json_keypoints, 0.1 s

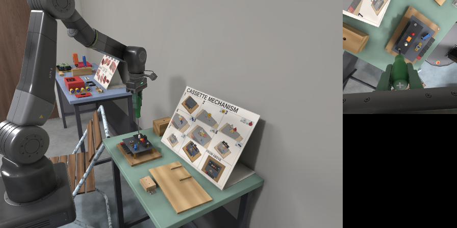R 511 196 218, -1 0 -100, -77 -64 1, 27. Camera 165 -759 607, 44 80 -40, 88 -47 2
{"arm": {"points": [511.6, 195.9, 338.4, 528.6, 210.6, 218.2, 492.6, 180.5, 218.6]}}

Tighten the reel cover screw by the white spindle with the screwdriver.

{"arm": {"points": [511.4, 195.7, 332.7, 525.9, 204.1, 212.6, 494.6, 186.7, 212.9]}}
